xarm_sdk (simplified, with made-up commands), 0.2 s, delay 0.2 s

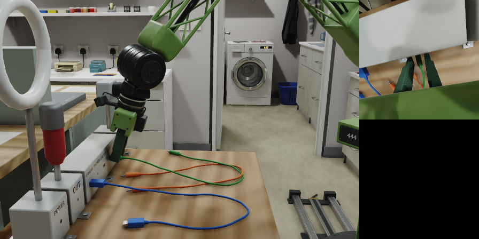R 983 -115 32, 25 -15 -96, -54 -84 0, 25. Camera 1234 729 369, -44 -86 -26, -89 45 -1
arm.set_servo_cartesian([982.6, -114.8, 32.1, -179.7, -17.1, -32.6])
arm.set_gripper_position(207)

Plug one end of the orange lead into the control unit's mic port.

arm.set_servo_cartesian([970.5, -99.7, 60.9, -179.8, -17.1, -31.6])
